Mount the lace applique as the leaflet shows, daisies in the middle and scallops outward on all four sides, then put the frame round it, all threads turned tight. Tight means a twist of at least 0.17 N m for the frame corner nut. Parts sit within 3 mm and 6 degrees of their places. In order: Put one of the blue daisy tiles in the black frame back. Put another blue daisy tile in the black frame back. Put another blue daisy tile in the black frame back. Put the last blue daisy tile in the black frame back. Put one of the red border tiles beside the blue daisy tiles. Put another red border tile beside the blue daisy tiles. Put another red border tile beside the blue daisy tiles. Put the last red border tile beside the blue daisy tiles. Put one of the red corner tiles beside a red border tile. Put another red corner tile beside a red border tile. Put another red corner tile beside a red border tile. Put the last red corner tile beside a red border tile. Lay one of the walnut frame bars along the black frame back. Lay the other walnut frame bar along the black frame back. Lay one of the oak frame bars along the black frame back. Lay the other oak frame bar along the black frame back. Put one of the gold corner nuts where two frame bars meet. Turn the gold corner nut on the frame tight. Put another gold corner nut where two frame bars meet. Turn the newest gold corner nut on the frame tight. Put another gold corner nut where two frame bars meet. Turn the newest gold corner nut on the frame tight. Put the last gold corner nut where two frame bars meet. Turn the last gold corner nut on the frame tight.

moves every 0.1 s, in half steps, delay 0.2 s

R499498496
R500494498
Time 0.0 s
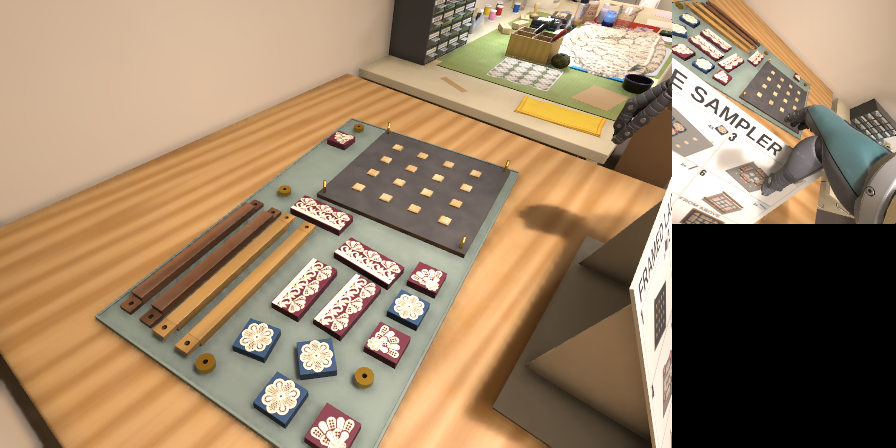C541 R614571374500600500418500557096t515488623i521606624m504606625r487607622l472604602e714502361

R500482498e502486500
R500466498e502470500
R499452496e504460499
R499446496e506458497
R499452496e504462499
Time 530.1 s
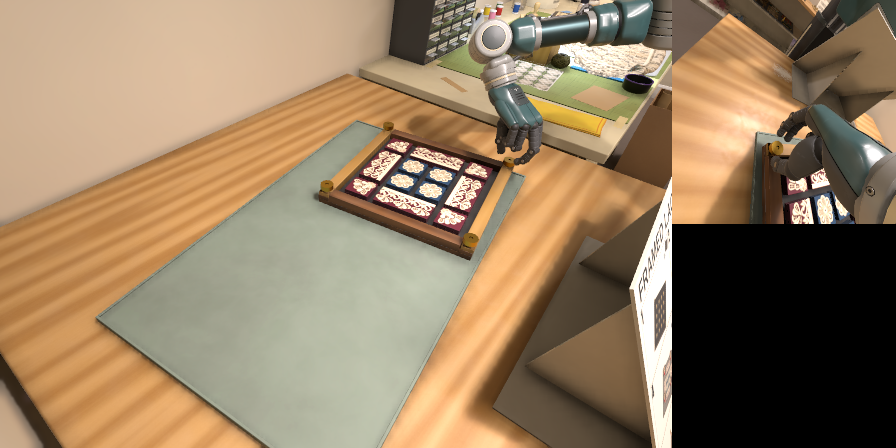C541 R593613437502600496556495417032t515523624i524571625m507570625r490540566l479539559e652549449

R502522498
R502522498t500504500i499495500m500495500
Rt500503500i499495500m499500500
Rt500503500i500495500
Rt500503500i500500499
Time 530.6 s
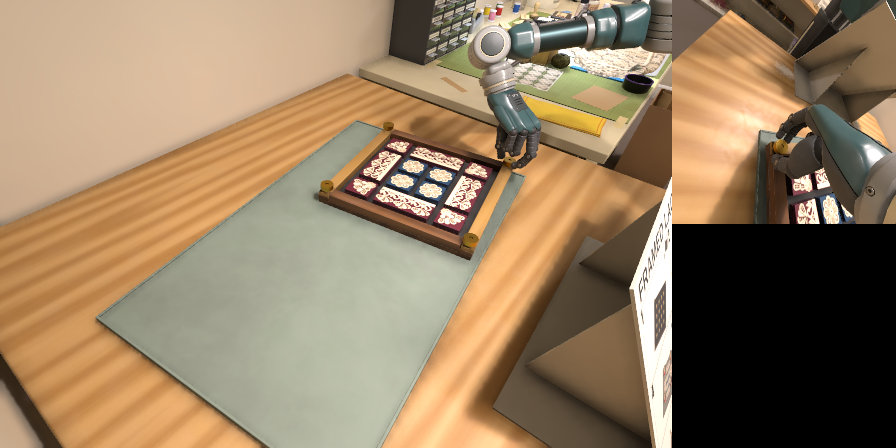C541 R593616437502600496556496417023t515528624i524565625m507566626r490540566l479539559e652550449

R500500498500504500500t500504500i500501499
R500500498500510500500m501500500
R502498498500524500500t500499500
R502498498500540500500t500504499i499497500m500497499r500500499
R502498498502566500500t501510497i499494499m500494498r500500497l500500498e552494509
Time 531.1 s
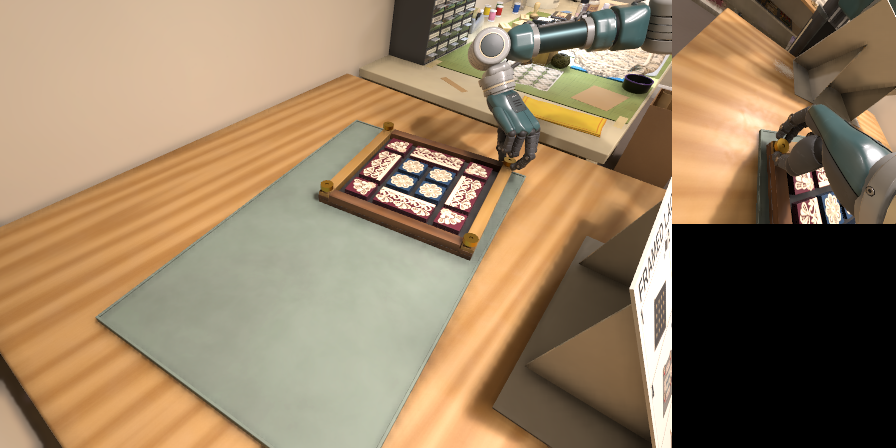C541 R593617437502600496553495415020t515531624i524565625m506567625r490540566l479539559e653550449

R502498498502594500500t501513496i499493498m500493497l501500497
R502498500500610502500r500500497
R502498500500612502500t501512497i499494498m499493498r500500497l501501498e607488498
R502498500500612502500t501511497r500500497l500500498
R500498500500612502500i499493498r500500497l500500498
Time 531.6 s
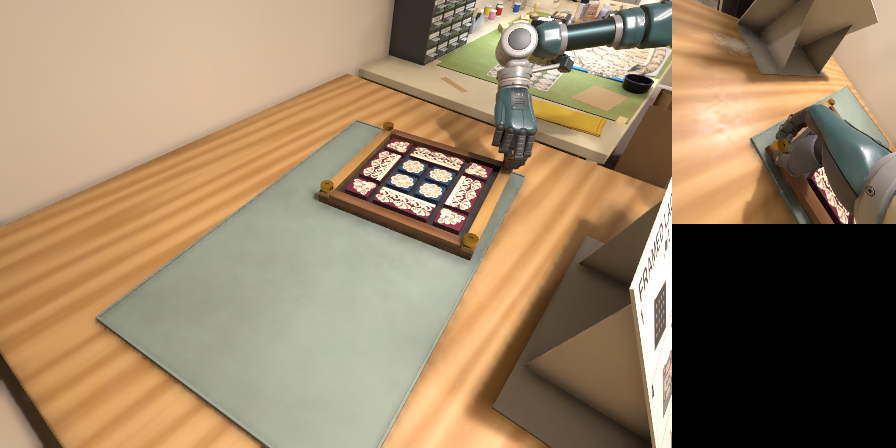C541 R593617437500600496487496401017t515533623i524564625m507566625r490540563l479539557e670550451

R500498500500600502500r500500497l500500498
R500498500502582502500
R500498500502570500500r500501498l500501498
R500498500502564500500
R500500500502562502500
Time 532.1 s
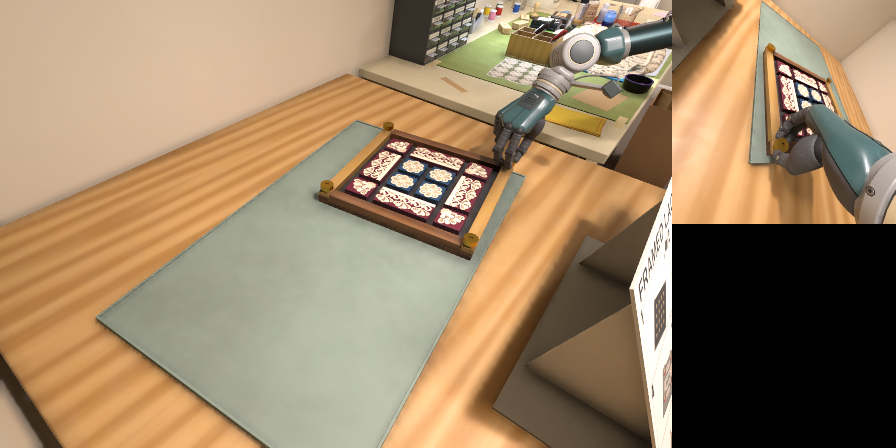C541 R594617436497600498413496451016t516534624i525564625m506566625r490540558l479540553e693546448

R498500500502560502500r499501499l500501499
R498498500502560500500
R500500500502562500500
R500500500504568499500r500502499
R498500500504574499500
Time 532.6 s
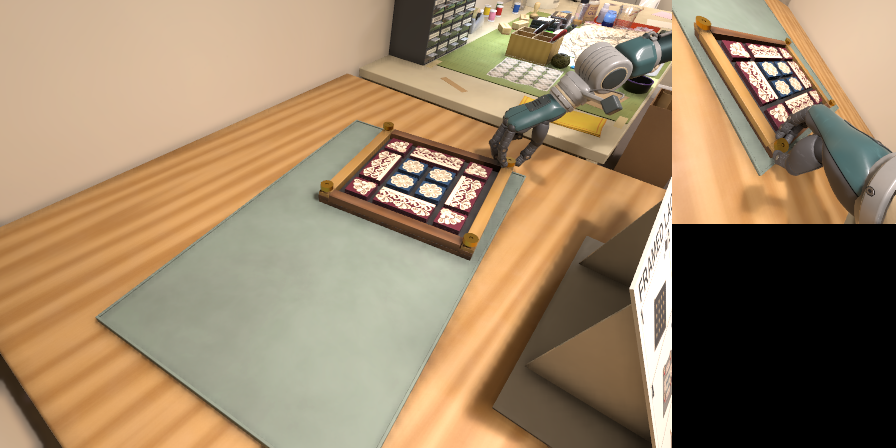C541 R594617435496600499401496512016t516533624i524564625m506565625r490541557l478542551e698546446

R498500500502586500500
R498500500502600500500e420528517
R498500500502610498500
R498500500502614498500
R500498498504590497500
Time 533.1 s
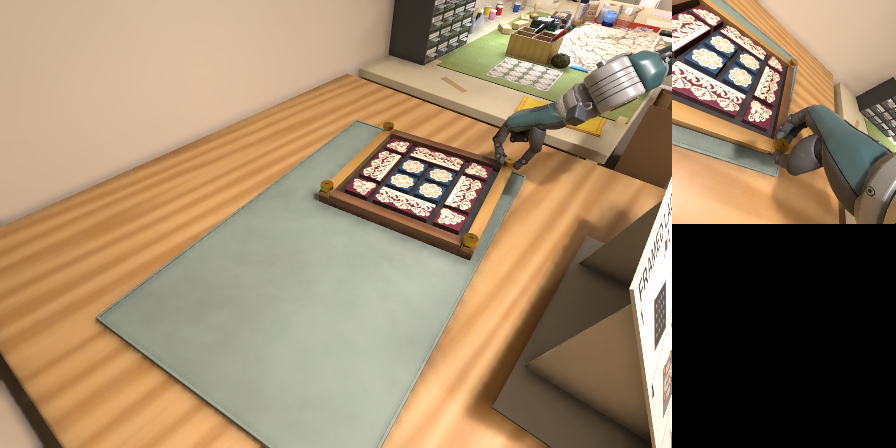C541 R593616435497600503438496579016t515532624i524563625m506565625r490543556l478542551e681553450

R502498498504544497500
hold
hold
hold
R502496500500492500500t502507498i499498499m500497499
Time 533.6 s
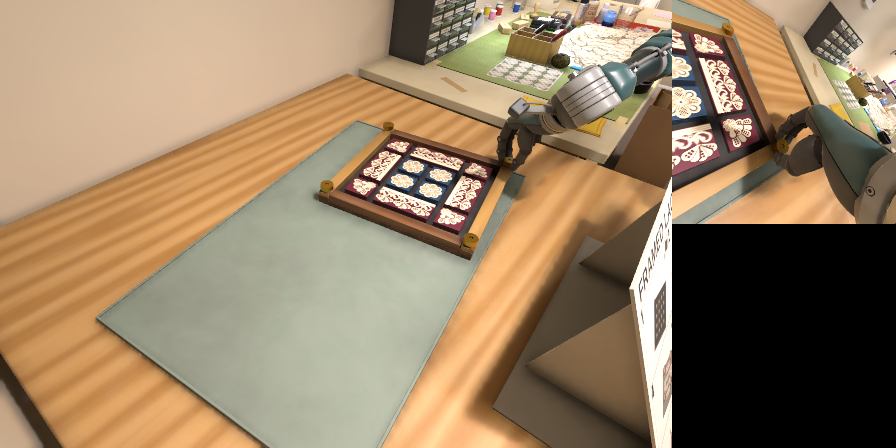C541 R593616435499600504484495599017t513532624i524562625m506565625r490543556l478542551e669558449

R502490500500476500500t499500500i500499500m500500501e529480504
R504482501500438498500t499499500i500501500m500501500e567460503
R504478501500404498500t499499500i500501500m500502500
R504484501500388500500t499499500i500502500m500503500
R502494500500386502500t500494500i500506500m500505500r500499502l500499501
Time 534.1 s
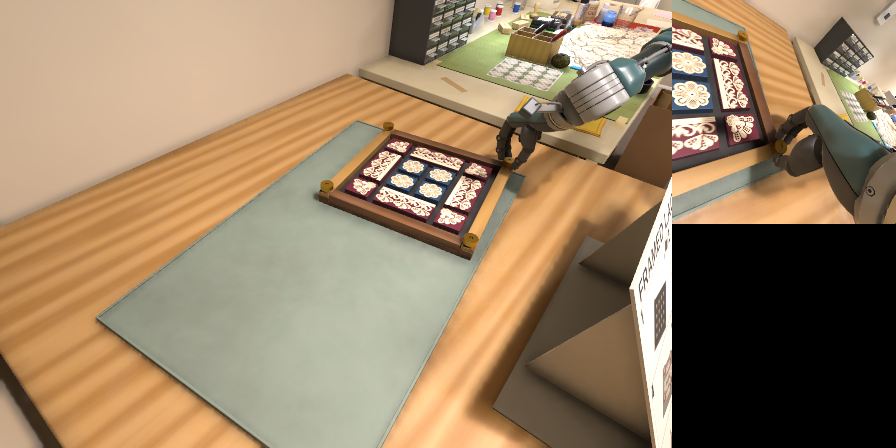C541 R593614436499600504455496589020t513529624i524563625m506565625r490543556l478542551e681551450

R500498498500402502500t501494500r500497503l500500503e572468482
R500496500500420502500t502496500m500502500r500499505l500499503
R500496500500430502500i499502501r500499503l501498506
R500498500498434502500r500500502
R500498500498436502500r500500502l500500503
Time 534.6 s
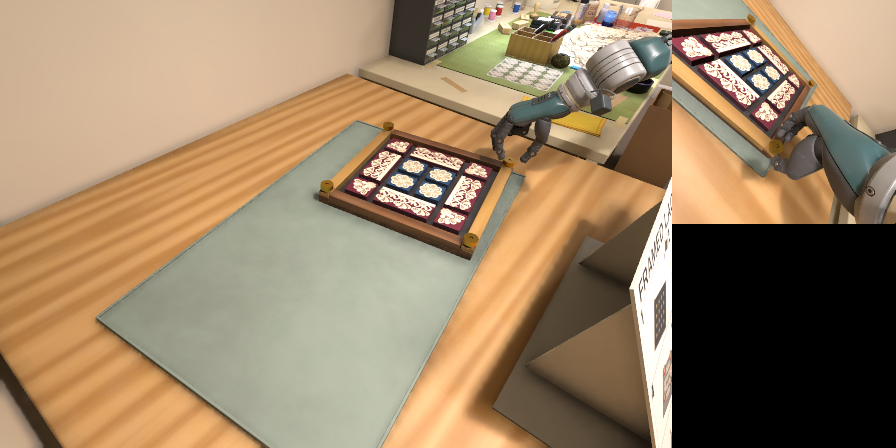C541 R594613436497600502403497522031t514524624i524569625m506570625r490541560l478541554e698544446

R498498500500438502500r500500502l500500502
R498498498500438500500r500500502
R500498498500434500500r500500502
R500498498500426500500r500500502
R499498496500420502500r500500502
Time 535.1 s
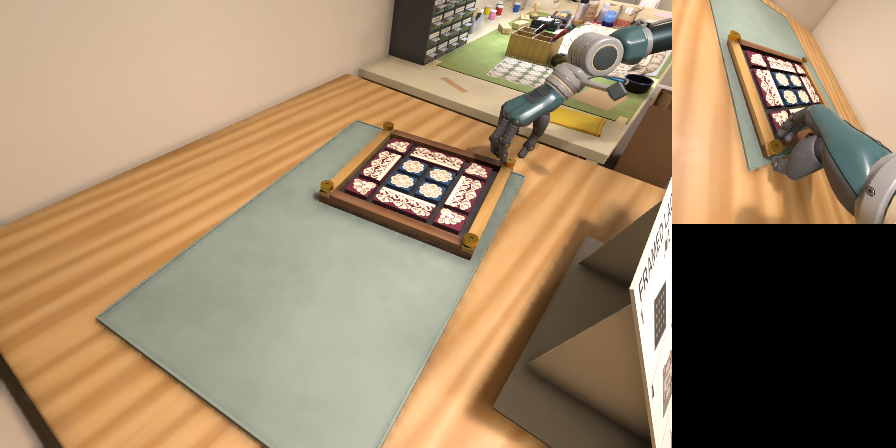C541 R593613437497600499406497465032t515524624i523570626m506570625r490541563l478539559e695544447

R497498496500408500500l501500500
R497498496500394500500r500499501e403514517
R497498496500384500500
R498498498500384500500
R500498498500418500500
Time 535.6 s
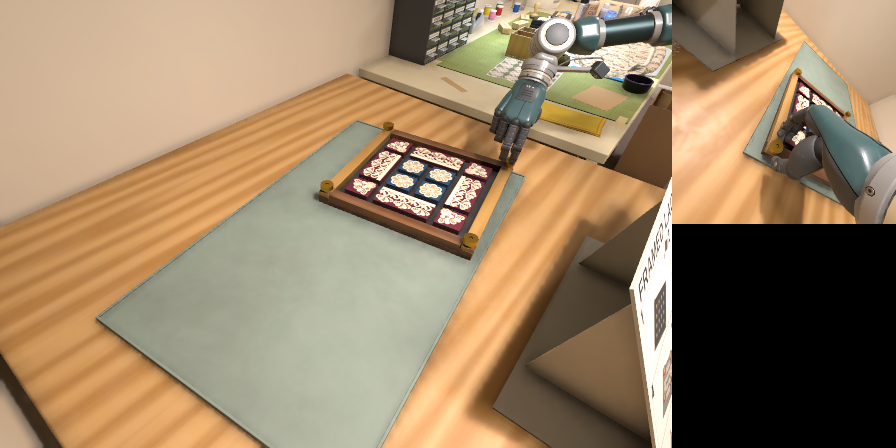C541 R593613437498600496464496407032t515524624i523570626m506570625r490540566l479539559e674548451

R502498498500464498500
R504498499502492498500
R502500498
R500500498502500500500
hold
